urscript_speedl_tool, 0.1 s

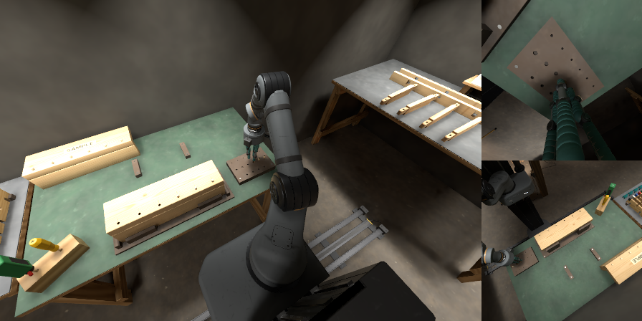R 62 777 646, 0 100 -1, -49 1 87, 20. Base. Camera 866, 0 78 62, 100 0 0

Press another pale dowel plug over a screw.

speedl(in_tool([-0.029, 0.008, 0.090, 0.00, 0.00, 0.00]), a=5)
rq_move(214)
set_base([0.000, 0.000, 0.00])
